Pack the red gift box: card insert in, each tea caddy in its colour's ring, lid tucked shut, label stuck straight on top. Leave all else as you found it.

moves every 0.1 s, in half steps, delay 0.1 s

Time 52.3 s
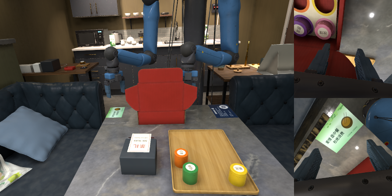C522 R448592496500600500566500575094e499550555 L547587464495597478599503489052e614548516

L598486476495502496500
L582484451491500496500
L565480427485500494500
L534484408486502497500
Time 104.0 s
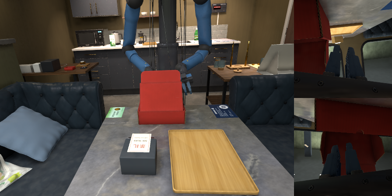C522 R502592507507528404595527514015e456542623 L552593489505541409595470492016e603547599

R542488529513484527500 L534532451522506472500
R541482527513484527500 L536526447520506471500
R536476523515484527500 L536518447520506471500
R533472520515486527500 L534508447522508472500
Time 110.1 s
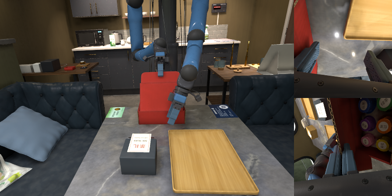C522 R512565482496560420503580560006e476551595 L520605436462591482495479402093e565521517

R500508500465500501500
R499508497465500501500
R499510497463500501500
R499512497465500501500
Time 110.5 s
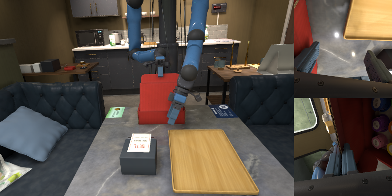C522 R512566483495540409502592540007e470550603 L520605436462591482495479402093e565521517

R499512497465500501500
R498512495465500501500
R498512493465502501500
R498512493465502501500
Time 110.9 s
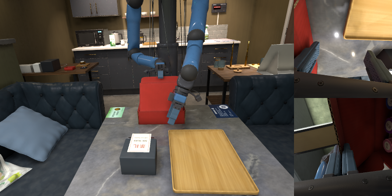C522 R512568483495511401501599511006e468549604 L520605436462591482495479402093e565521517

R498510493465500501500
R499510491465500501500
R499510491465500501500
R499508491467500502500
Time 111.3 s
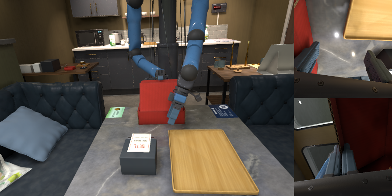C522 R512570482495487401499599487006e472550600 L520605436462591482495479402093e565521517

R499508491471500502500
R498506493478500500500
R500502496487500499500
R500500496494502500500
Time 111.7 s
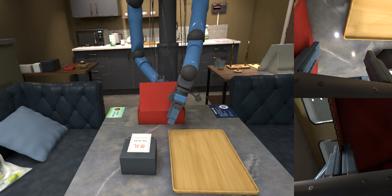C522 R512572481496463407499593463006e478551592 L520605436462591482495479402093e565521517

hold
hold
hold
R499498502509500499519
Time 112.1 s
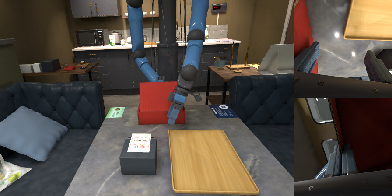C522 R512572481495461408498592461006e479551590 L520605436462591482495479402093e565521517

R500496506520502499500
R499496513529502498500
R498496516533500498500
R500496517535500499500
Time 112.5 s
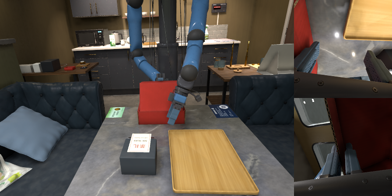C522 R512572483495477403499597477022e474550596 L520605436462591483495479402093e565521517

R500498515537500499500
R500498515537500499500
R500498515535500499500
R499500513535500499500
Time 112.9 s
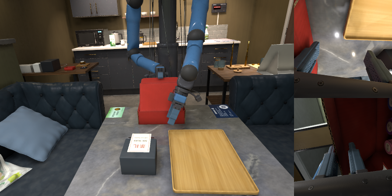C522 R513571486495505400500600505025e467549604 L520605436462591483495479402093e565521517

R501498509537500498500
R500496506537500498500
R500496504537500499500
R501496503537500499500
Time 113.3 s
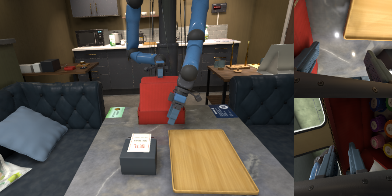C522 R513570488495529404502596529025e466549607 L520605436462591483495479402093e565521517

R500496504537500499500
R500496504535500499500
R500496504535500499500
R502494505529500498500
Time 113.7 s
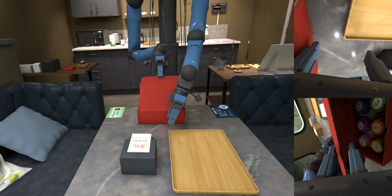C522 R513569489496557418503582557025e470550603 L520605436462591483495479402093e565521517

R502496505520500499500
R499498502511500500500
hold
hold
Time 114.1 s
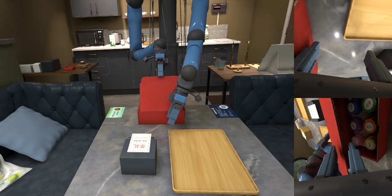C522 R513568489496567426503574567025e474550598 L520605436462591483495479402093e565521517

hold
hold
hold
R501502503
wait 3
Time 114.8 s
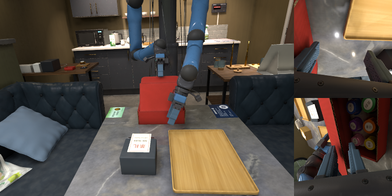C522 R513569490496567426503574567025e473550598 L520605436462591483495479402093e565521517

R499498502509500499500
R498498506515500500500
R498508510513500499500
R500522517511498500500
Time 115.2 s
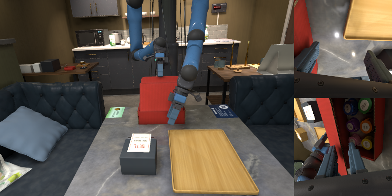C522 R513569490497572431504569572025e475550597 L520605436462591483495479402093e565521517

R499534523
R501540526500500500500
R499542523
R500544517497500501500
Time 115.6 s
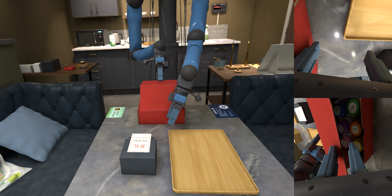C522 R513577495497574433503567574025e473550600 L520605436462591482495479402093e565521517

R500546511496500500500
R500546504494500500500
R500546494494500500500
R500542483494500500500
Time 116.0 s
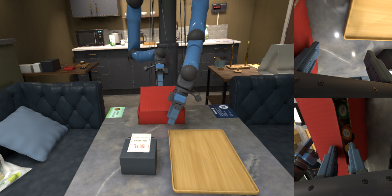C522 R513587497497571430503570571025e469549604 L520605436462591482495479402093e565521517

R498534471491500501500
R500526468491500501500
R500514478
hold
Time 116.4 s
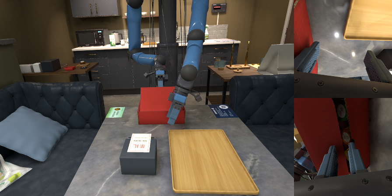C522 R513593492497567426503574567025e471550602 L520605436462591482495479402093e565521517

R499500497500500500500
R501500498
hold
R501504498
R500518500
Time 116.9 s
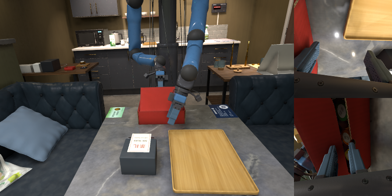C522 R513594492497567425503575566025e471550602 L520605436462591482495479402093e565521517

R500532504
R500536506
R500534506
R500522504
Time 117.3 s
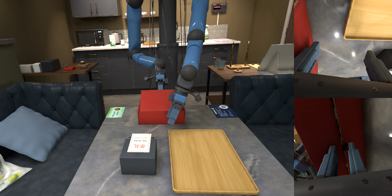C522 R513600493497566425503575566025e470550602 L520605436462591482495479402093e565521517

hold
hold
hold
L501476498
L501448498
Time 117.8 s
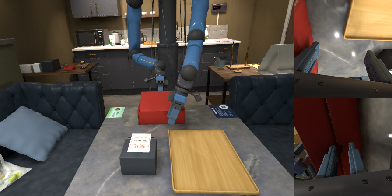C522 R513602493497567425503575567025e470550602 L520605436462591482495479402093e565521517

L499428508500498500500
L498422523
L495442552
L492464581
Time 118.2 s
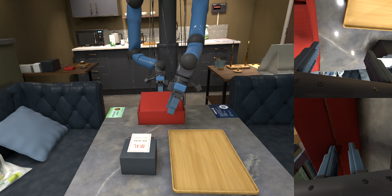C522 R513602493497567426503574567025e470550602 L519593437462591482496479402094e567529524

L491478593
R499498502 L491484593
R499496519 L493502579
R494492536 L494522558
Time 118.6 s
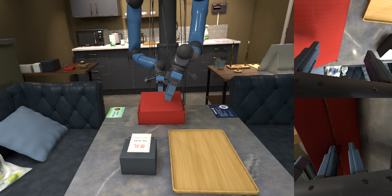C522 R513602493497567426503574567025e470550602 L518585455462591482496479402094e570540542

R483482538 L497534535
R473474530 L499540519
R470472522 L500540511
R474472518 L500536506
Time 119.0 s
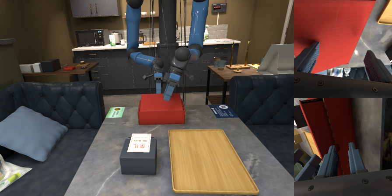C522 R509598501497567426503574567025e465548609 L518590466462591482496479402093e572544550

R486482509 L500526504
L499520502
L499512502
R500500500
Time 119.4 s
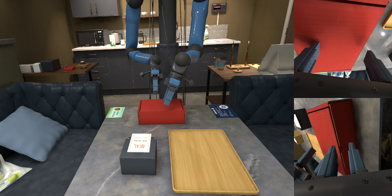C522 R506594503497567426503574567025e463547613 L518596467462591482496479402093e572544551

hold
hold
R506500485507500498474 L499478502500500500460
R512500468517502496500 L499454502500500500460
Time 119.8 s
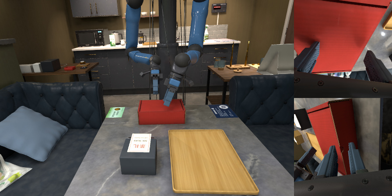C522 R506595503497568426503574567025e463547613 L518596467462591482496479402094e572544551

R516496455524502492500 L501448498500500500460
R514494448530500490500 L501456496
R509488443530498488500 L501474498500500500460
R500484444531496486500 L500492500500500500460
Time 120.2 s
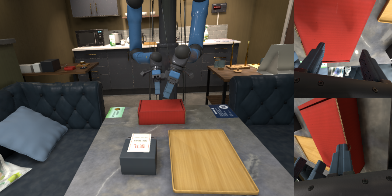C522 R508594494500579438507562578000e473550602 L518587467462591482496479402073e572544550

R488480448529494486500 L500500500500500500466
R480474451527492485500 L498500499
R474472457527492485500
R469470464525492486500
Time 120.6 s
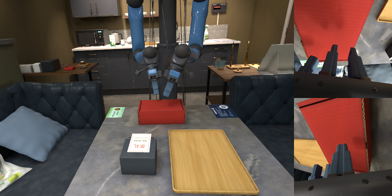C522 R507590482512590458509541591000e480550584 L518586467462591482496479402024e572544550

R472474474520492488500
R479482483514494492500
R490490494508498497500
hold
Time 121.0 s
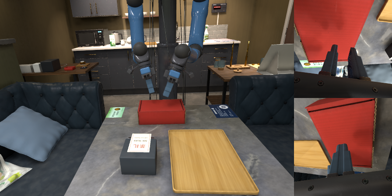C522 R500584476523594474507526596000e480548569 L517586467462591482496479402024e572544550

hold
R500500500
B501500499
B504500493
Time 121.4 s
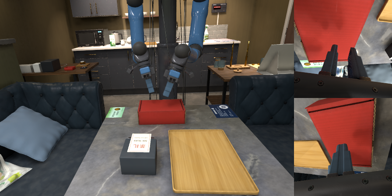C522 R500584476523594474507525597000e480548569 L517586467462591482496479402024e572544550

L500500500 B511498482
B518496469
B524495458
B528494450
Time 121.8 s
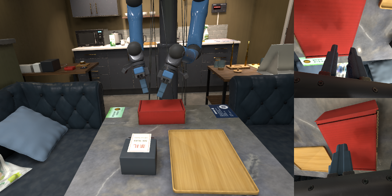C522 R490583474521594472513525596000e477548567 L507585464460591485489479403024e567544544

B530493446
B530492445
B529492446
B526493451
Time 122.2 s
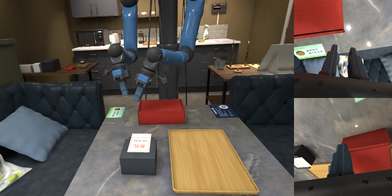C522 R466584469517594470527525593000e467548564 L481586457459591491475479405024e552544526

B521495460
B516497471
B509498483
hold
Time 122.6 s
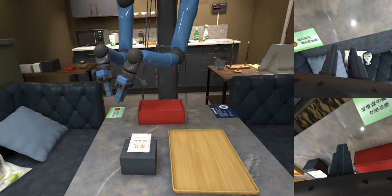C522 R444584469513594468540525588000e458548564 L457586455458591497462479410024e538544515

hold
hold
hold
hold
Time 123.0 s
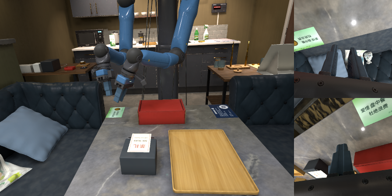C522 R445583470512594467540525588000e458548564 L458585456458591496462479410024e537544515

hold
hold
hold
hold
